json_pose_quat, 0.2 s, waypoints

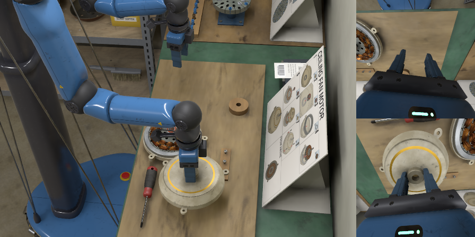R 453 -321 135, 0 -1 -100, -10 100 -1, 41. L 360 119 159, 0 -1 -100, 19 98 -1, 51. Base. Camera 640 -1313 1436, -14 67 -73, 99 15 -6
{"right": {"position": [0.453, -0.321, 0.135], "rotation": [0.001, -0.049, 0.999, -0.003], "gripper": 0.041}, "left": {"position": [0.360, 0.119, 0.159], "rotation": [0.001, -0.097, -0.995, 0.003], "gripper": 0.051}, "base": [0.000, 0.000, 0.000]}

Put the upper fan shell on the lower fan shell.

{"right": {"position": [0.437, -0.285, 0.158], "rotation": [-0.001, -0.010, 1.000, 0.001], "gripper": 0.001}}
